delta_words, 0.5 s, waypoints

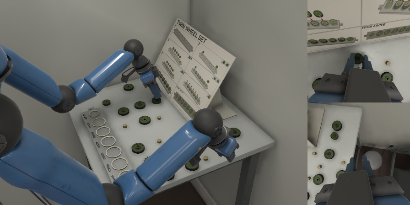R 195 717 702, 35 87 35, 70 0 -71, 24. L -15 753 1098, 37 93 3, 8 0 -100, 26. Base. Camera 1596, -2 59 81, 100 4 0

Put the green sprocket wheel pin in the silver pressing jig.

R right 0 tipaway 0 L down 13 near 1 tipaway 0 close 26 B500500500
